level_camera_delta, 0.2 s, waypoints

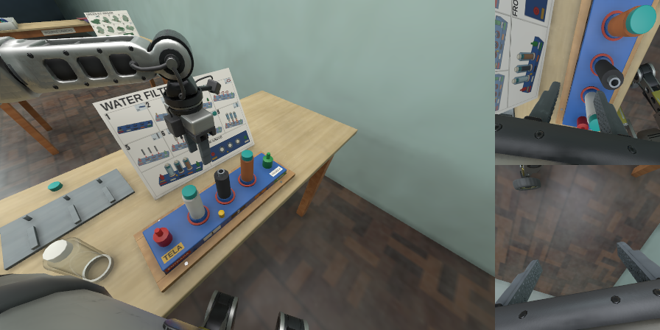R 491 236 89, 0 100 1, 17 -1 98, 110. L -119 284 317, 0 100 1, 70 0 -72, 50. Base. Head 15 46. Camera 465, 0 72 70, 100 0 0

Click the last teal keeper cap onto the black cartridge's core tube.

R500500500500500500500 L440498489500493501500 B500500500 E500500
